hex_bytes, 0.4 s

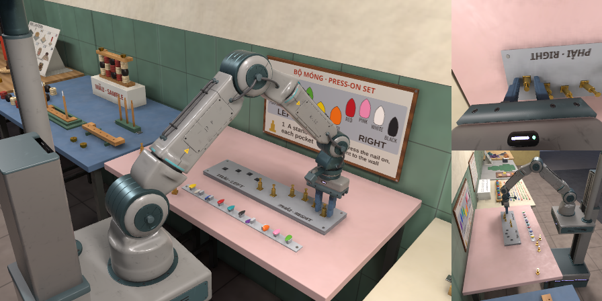R 297 726 1050, 0 100 0, -73 0 68, 30. Base. Camera 1581, 0 45 89, 100 -1 0

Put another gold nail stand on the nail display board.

8158305EC7FF8017F2BA3800800800
